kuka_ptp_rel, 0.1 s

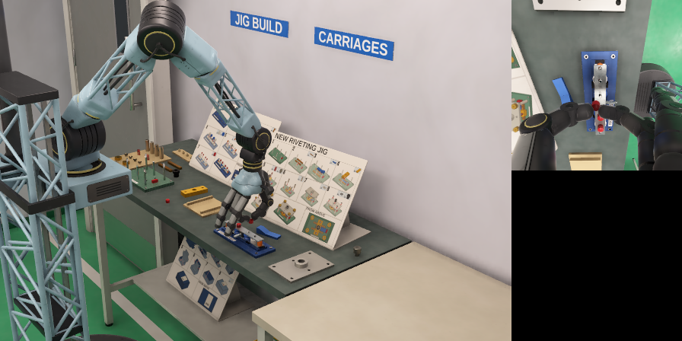R joints 78 43 45 123 -48 37 -173, 465 -331 86, -1 6 -100, -100 10 1, 6, tips 0 -17 158, 30 100 175, 0 13 161, -30 98 176. Torso joints 529. Base. Camera -753 -1840 1011, 59 72 -36, 77 -64 0

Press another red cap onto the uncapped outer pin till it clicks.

PTP_REL {A1 3.30, A2 3.06, A3 2.92, A4 -1.03, A5 -3.36, A6 2.61, A7 -0.53}
GRIP(0.0)
